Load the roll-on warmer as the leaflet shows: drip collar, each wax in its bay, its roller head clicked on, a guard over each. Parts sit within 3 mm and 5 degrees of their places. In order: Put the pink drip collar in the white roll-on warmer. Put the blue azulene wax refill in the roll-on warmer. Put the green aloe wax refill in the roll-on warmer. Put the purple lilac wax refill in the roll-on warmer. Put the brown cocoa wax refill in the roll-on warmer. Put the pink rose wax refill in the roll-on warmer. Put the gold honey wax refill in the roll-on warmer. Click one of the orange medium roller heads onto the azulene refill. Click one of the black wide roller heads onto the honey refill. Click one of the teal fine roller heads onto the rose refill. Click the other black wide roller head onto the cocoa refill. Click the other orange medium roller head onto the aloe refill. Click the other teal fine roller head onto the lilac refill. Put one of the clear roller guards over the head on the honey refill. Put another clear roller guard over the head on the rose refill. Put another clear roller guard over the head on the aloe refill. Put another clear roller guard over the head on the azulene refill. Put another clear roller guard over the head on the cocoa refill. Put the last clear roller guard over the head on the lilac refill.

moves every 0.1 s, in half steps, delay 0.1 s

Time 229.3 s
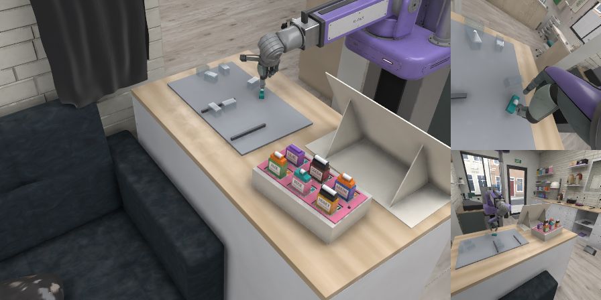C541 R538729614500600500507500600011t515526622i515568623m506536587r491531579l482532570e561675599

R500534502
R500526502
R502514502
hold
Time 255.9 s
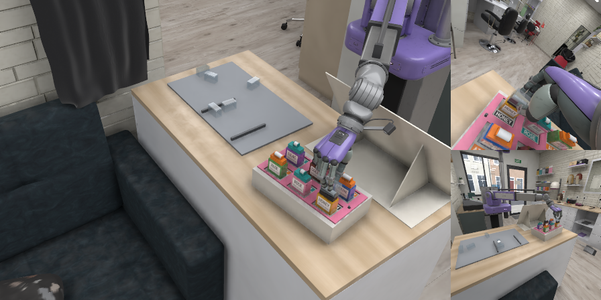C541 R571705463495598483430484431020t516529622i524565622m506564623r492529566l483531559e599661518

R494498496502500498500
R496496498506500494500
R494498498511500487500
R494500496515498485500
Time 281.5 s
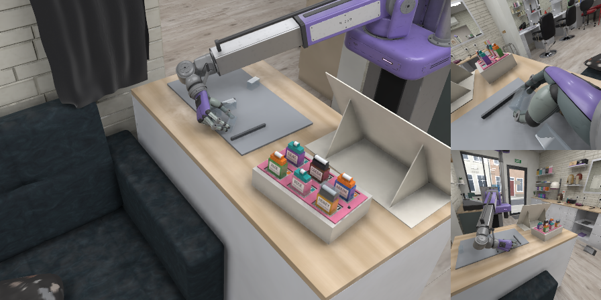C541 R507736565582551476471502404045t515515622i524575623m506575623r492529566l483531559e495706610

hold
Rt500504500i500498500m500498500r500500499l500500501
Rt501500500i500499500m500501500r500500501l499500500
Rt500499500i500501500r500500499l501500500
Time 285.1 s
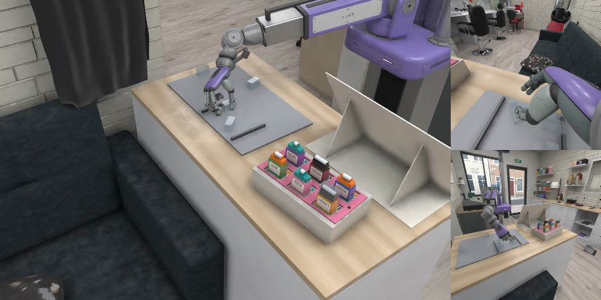C541 R504723566526586456413501450036t515522622i524573623m506574623r491532578l482532570e539678612

R510498497519534509500
R510498497521532509500
R510496497521532507500
R510496497521532507500
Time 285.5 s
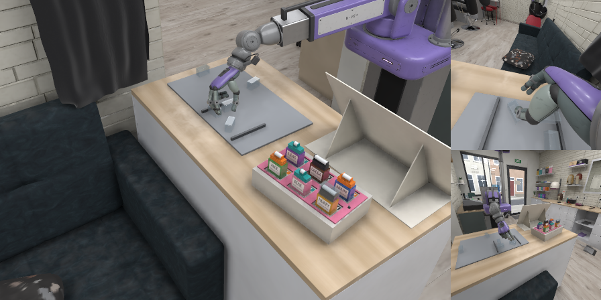C541 R505723566513592463405501469036t515522622i524573623m506574623r491532578l482532570e547676606

R510498497520532505500
R510498495522532502500
R508500495522532502500
R506500498522532500500
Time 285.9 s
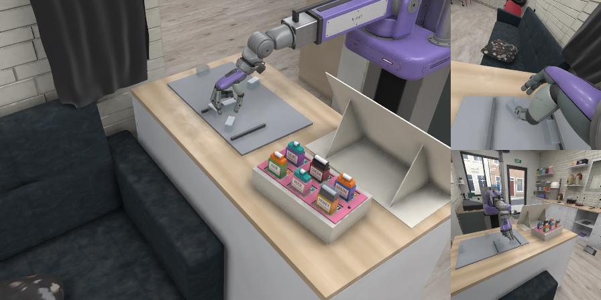C541 R507723565503597475400501491036t515522622i524573623m506574623r491532578l482532570e554673597

R506502498522532500500
R506502498522532498500
R506504498520530497500
R506506498518526497500
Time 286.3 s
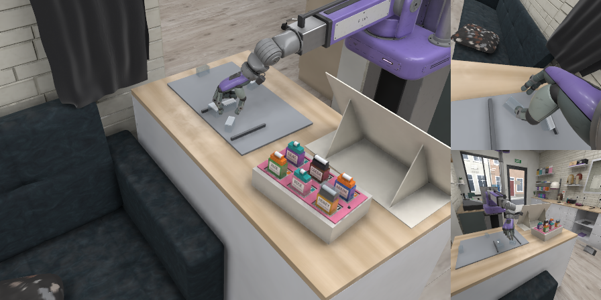C541 R508724565499600492401500517036t515522622i524573623m506574623r491532578l482532570e557672582

R504510500514520497500
R502508500508512499500
hold
hold
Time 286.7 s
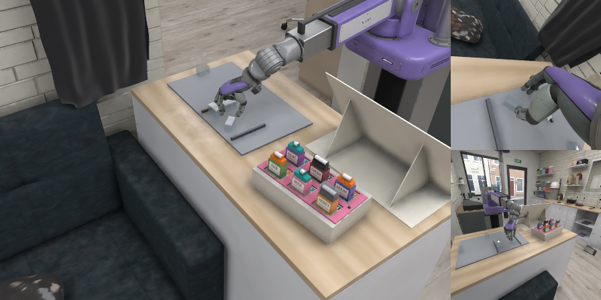C541 R508726565499600500404499528036t515522622i524573623m506574623r491532578l482532570e556673577

hold
hold
R500500504
R500500504500500498500
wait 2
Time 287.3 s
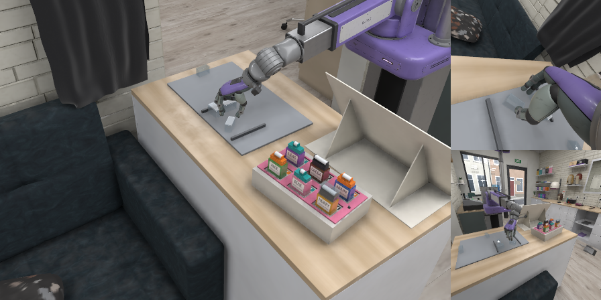C541 R509726565500600500404500529036t515522622i524573623m506574623r491532578l482532570e556674576

R500516500500498500500
R500534500
R500544500498498500500
R502540502
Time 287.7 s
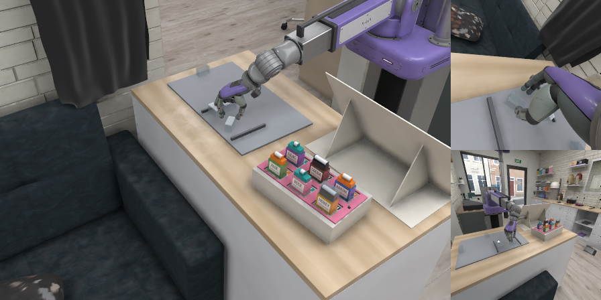C541 R508731565500600500404500528036t515522622i524573623m506574623r491532578l482532570e556678576

R502524502
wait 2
R500498502t500502500i500498500m500498500
Rt500505500i500495500m500495500
Rt500505500i500495500
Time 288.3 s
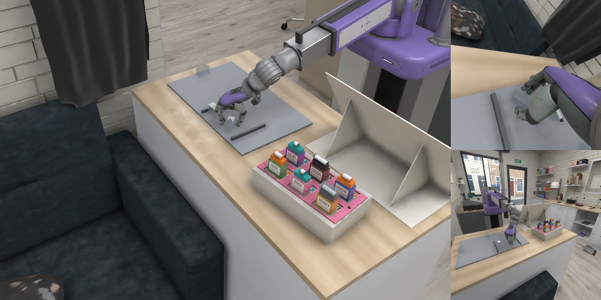C541 R509735565500600499404500527034t515523622i524572623m506572623r491532578l482532570e556681577

Rt500505500i500495500m500495500
Rt500504500i500495500m500495500
Rt500504500i500494500m500495500
Rt500501500i500494499m500495500
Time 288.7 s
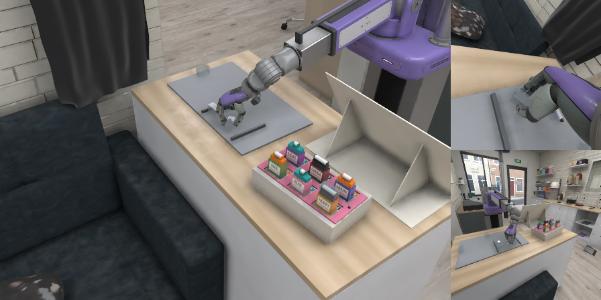C541 R509735565500600499404500527022t515528622i524566623m506566623r491532578l482532570e556681577

Rt500502499i500498499m500499499
Rt501508498i499498500m500498499r500499498l501500499
Rt501510497i499498500r500499496l502499496
Ri499496499m500497499
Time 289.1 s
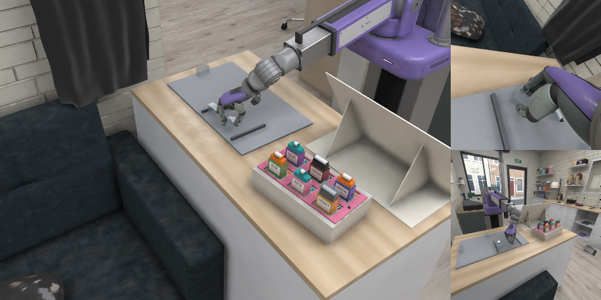C541 R509735565500600499404500527021t515528622i524564623m506565623r491531578l482532570e556681577

Ri499494499m500496499r500499496l502499496
Rr500499496l501499496
Rr500499496
Ri500495499r500499496l501500497
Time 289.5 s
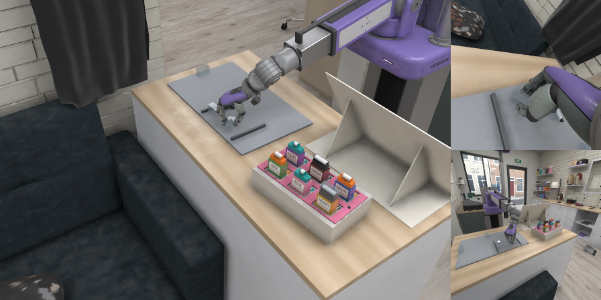C541 R509735565500600499404500527020t515529622i523564623m507565623r492530573l483530564e556681577

Rr500499496
R500488502
R502470500500498500500r500499496l500501499
R507446489500496502500
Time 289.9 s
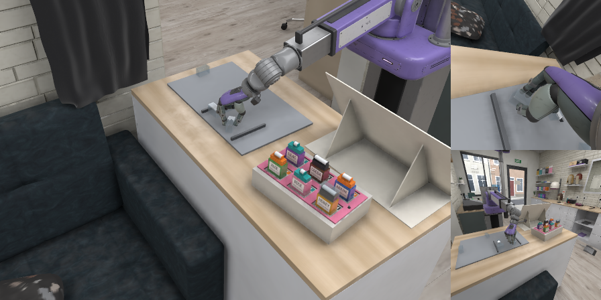C541 R509734565500600499404500527020t515529622i524564623m507565623r492529569l483530561e556679577

R516424473500490502500
R529420452498482502500
R543430431496476504500
R552446414494470506500
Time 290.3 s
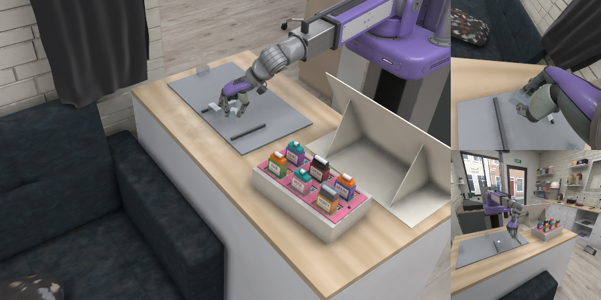C541 R512721559499600499402499521020t515529622i524564623m507565623r492528567l483531560e559670574

R554454408494468506500
R554460406494466504500
R556462406492466505500
R556464406492466505500
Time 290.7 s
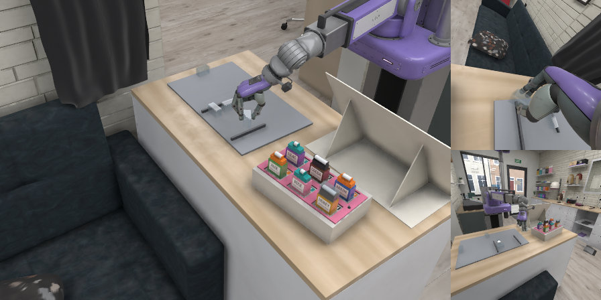C541 R522711540495600496400495499020t515529622i524564623m507565623r492528567l483531560e569663565

R556462406492466505500
R554462406492466503500
R554462408492466503500
R554460406492466503500
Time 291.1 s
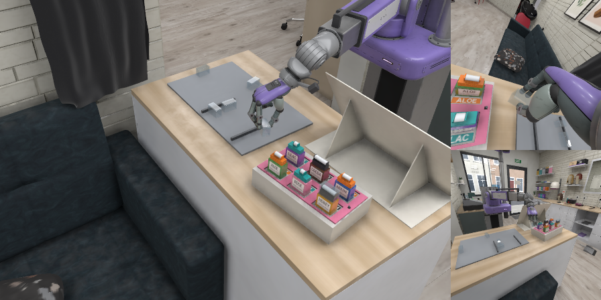C541 R534704520494599490403491475020t515529622i524564623m507565623r492528567l483531560e578658556

R554460406490466503500
R554462406490466501500
R554462406490466501500
R550474410492466501500
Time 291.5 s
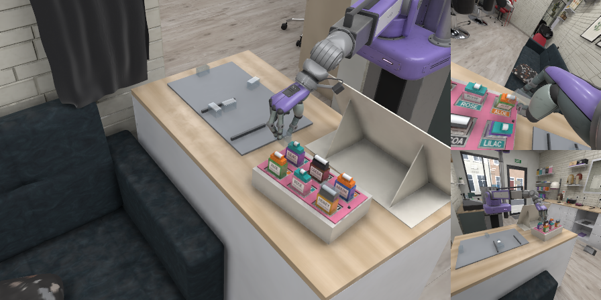C541 R545696500495599484412488454020t515529622i524564623m507565623r492528567l483531560e583652546

R546500419492470501500
R534524439492478501500
R518538467494488498500
R505534492
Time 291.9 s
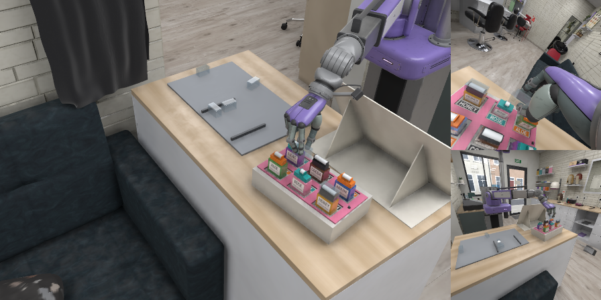C541 R555696482498598478424484437020t515529622i524564623m507565623r492528567l483531560e587655536

R500518502
R498502504500500500500
hold
hold
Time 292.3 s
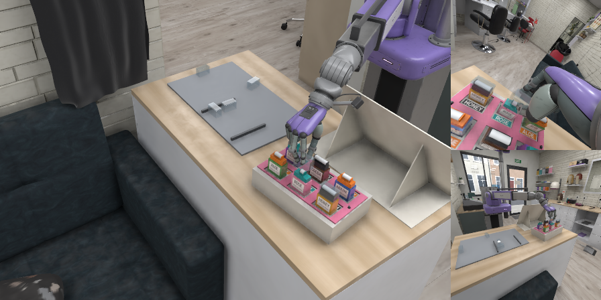C541 R555700481499597478425485436020t515529622i524564623m507565623r492528567l483531560e586657536

R500498502t502508498m499496498r500501498l501500500
hold
hold
R500500502
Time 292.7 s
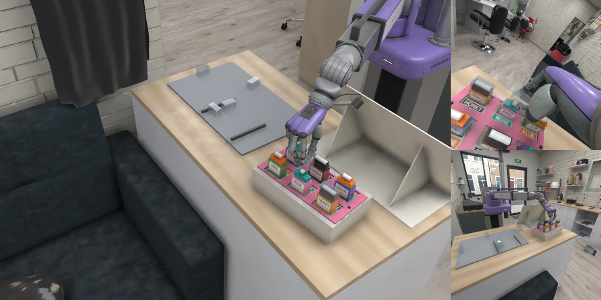C541 R555700481499598478425485436020t516529622i524564623m506564622r492529567l483531559e586657535

R500506502498500502500
R500514502
R500518504
R502516504
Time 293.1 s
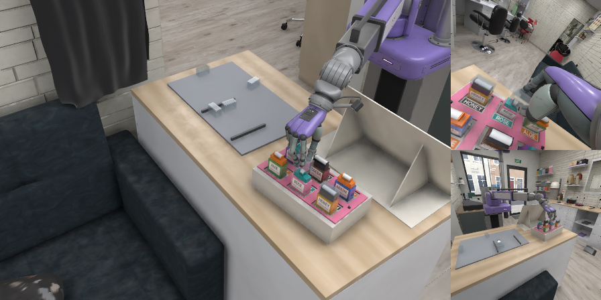C541 R555703481498597477425483436020t516529622i524564623m506564622r492529567l483531559e587660536

R502510506
R502506504
R500504502
hold
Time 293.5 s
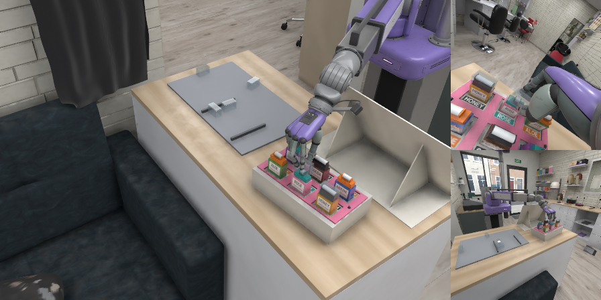C541 R555705481498597477425483436020t516529622i524564623m506564622r492529567l483531559e587661536

R496498500
R494496498
R494498496502500498500
R496498498504498496500t500508498m500497499r500500497
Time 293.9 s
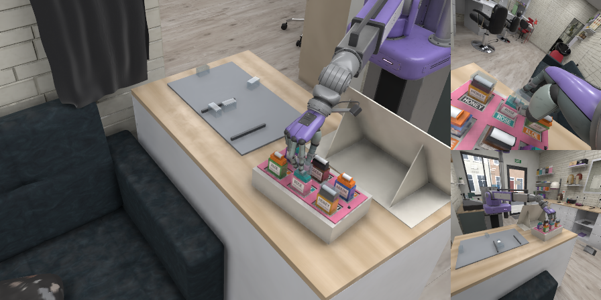C541 R555705481498597477425484436020t516529622i524564623m506564622r492529567l483531559e586661535

R496498498507498491500
R494498496513498485500
R496498496515498485500
R502498496511498489500
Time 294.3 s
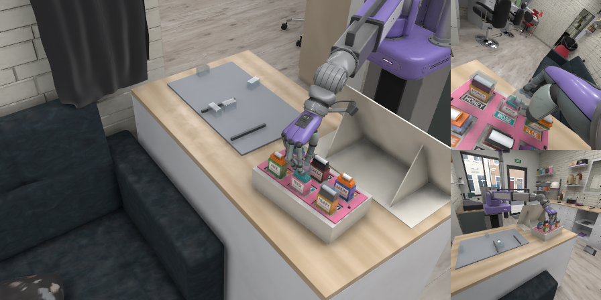C541 R554705480507599485425495434020t515529622i524564623m506564622r492529566l483531559e581658530

R506500498506500494500
R506500500
R504502500500500500500
R504502500502500502500
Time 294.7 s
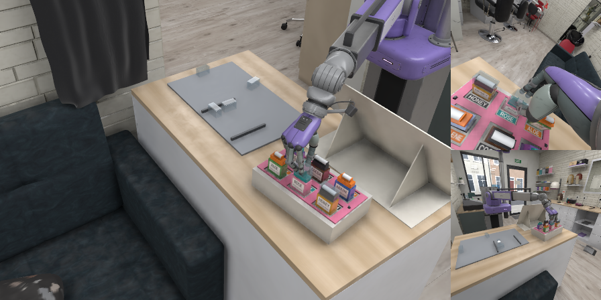C541 R555706479510599488425499434020t515529622i524564623m506564622r492529566l483531559e581658529

R504502500504500506500
R502504502507500508500
R502504500511500511500
R502504500515500513500
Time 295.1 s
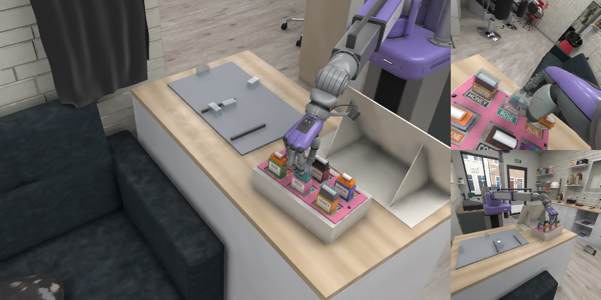C541 R555707479505600493425499434020t515529622i524564623m506564622r492529566l483531559e583658526

R504504500515500513500
R502506502
hold
R500500502
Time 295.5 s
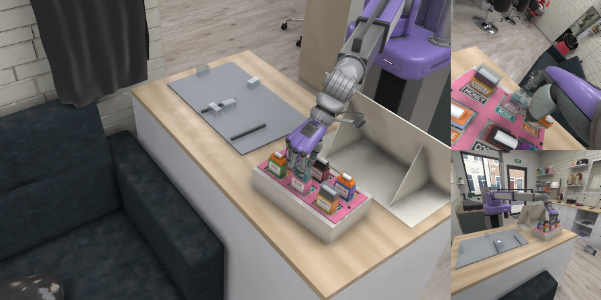C541 R555709479499600500425499434020t515529622i524564623m506564623r492529566l483531559e585659523

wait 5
R500496504
hold
hold
hold
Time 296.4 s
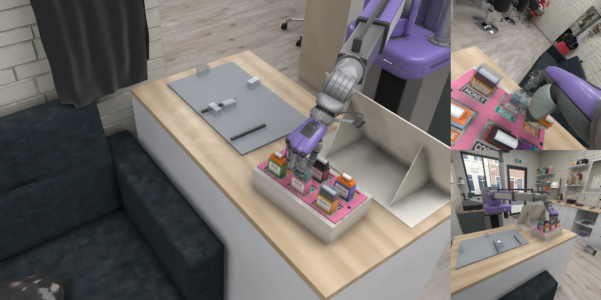C541 R555708479499600500425499434020t515529622i524564623m506564623r492529566l483531559e585659523

hold
R500500502t500506498i499496499m500498499r499500499
Rt500502500i500499500m500499500r500500499l500500501
Rt500499500i500501500m500501500r501500500l501500500
R500498504r501500500l501500500
Rt500499500i500501500m500501500r499500500l501500500
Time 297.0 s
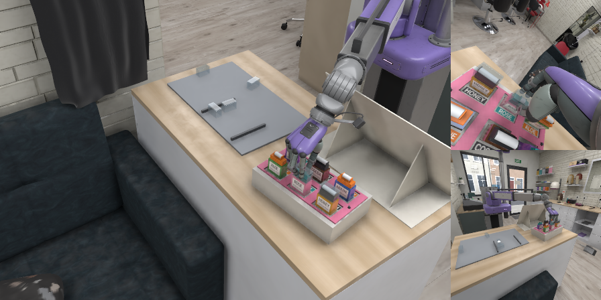C541 R555709479499600500425499434022t515528622i524565623m506565623r493529566l483531559e585659523

Ri500501500m500501500r499500500l499500500
Rt500497500i500503500m500503500l499500500
Rt500494500i500508500m500506500r500500503l500500502
Rt500495500i500507500r499501506l500501505
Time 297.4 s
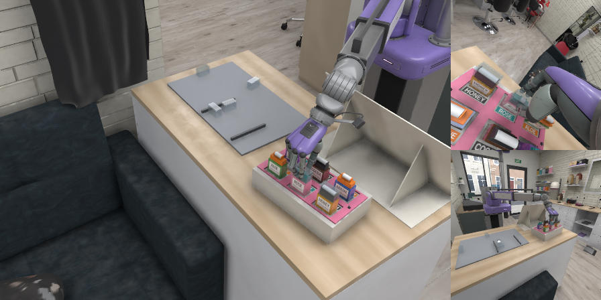C541 R555709479499600500425499434025t515526622i524566623m506567623r492529566l482530558e585659523

Rt500498500r499501506
Ri500501499r499502507l500501509
Rm500501500l500501507
R500494502l500500505
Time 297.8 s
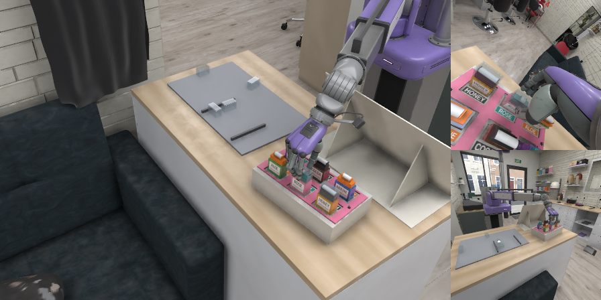C541 R555709479499600500425499434035t515522622i524573623m506572623r491530574l482531565e585659523

R498480506r500501502l500501502
R495464514500502500500r500500501l500501502
R485458539500510500500l500501502
R473462568500518500500
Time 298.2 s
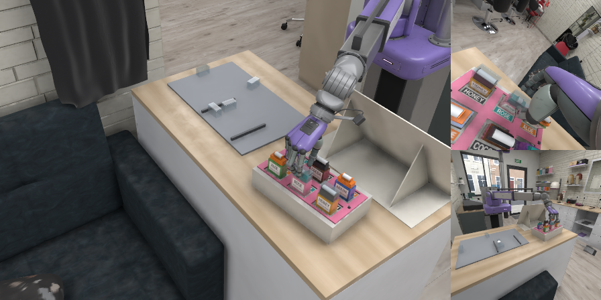C541 R555706480499600500425499434036t515522622i524573623m506573623r491531578l482532569e585657524

R464482593500524500500
R459500603500526500500
R457510605500528500500
R455512607500530500500
